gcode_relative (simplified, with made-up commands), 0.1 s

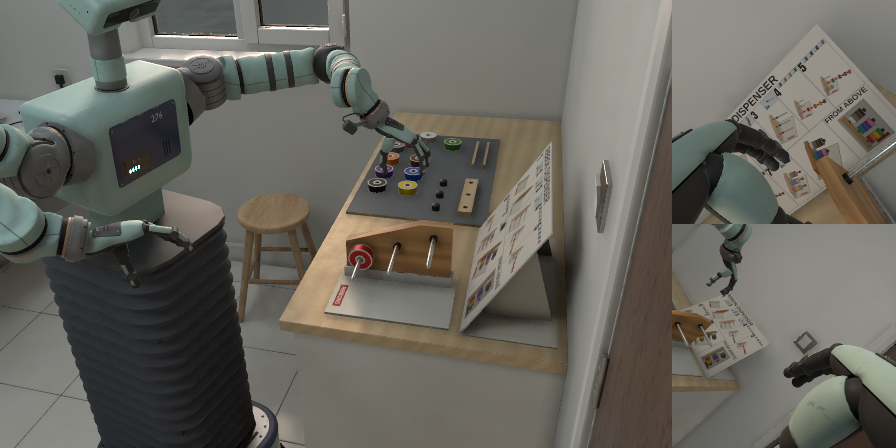R 398 -303 339, 35 36 -87, 61 61 50, 81, tips 13 -10 103, 18 89 104, 3 90 105. L 561 239 293, 4 3 -100, -93 -37 -4, 65, tips 13 -1 105, 18 -78 105, 3 -78 105. Base. Camera 1051 -869 875, -44 74 -51, 87 49 -5

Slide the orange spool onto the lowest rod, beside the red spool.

T1 G91 G1 X-0.1 Y-1.2 Z-0.2
T2 G91 G1 X-0.1 Y-1.1 Z0.3 A0.1 B0.0 C0.0 S64.8
M100 (base) 0.0 6.8 1.1
